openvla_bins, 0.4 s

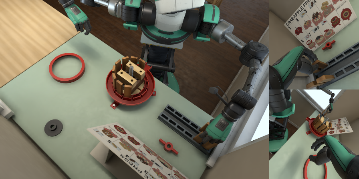R -263 -311 969, -6 50 87, 77 58 -28, 21, tips 15 28 124, 23 64 125, 6 65 126, -10 40 66, -22 39 60. L 298 193 788, -6 51 86, 64 -64 42, 8, tips 15 -34 124, 24 -57 125, 7 -57 125, -10 -40 65, -21 -39 59. Base. Camera 895, 6 -49 -87

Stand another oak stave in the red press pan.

128 128 128 128 128 128 56 128 128 128 128 128 128 128 128 128 128 128 128 128 128 128 124 111 111 128 128 129 0 129 124 127 128 131 127 128 131 127 128 128 126 129 127 125 128 128 128
